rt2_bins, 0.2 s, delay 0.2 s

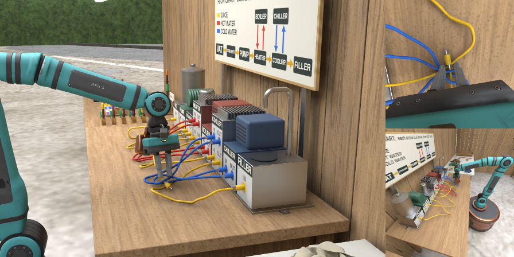R 519 -107 49, 4 -24 -97, -99 -16 0, 22. Base. Camera 180 -1419 536, 31 92 -24, 95 -32 -1

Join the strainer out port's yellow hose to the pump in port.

0 129 127 124 128 128 128 204 128 128 128
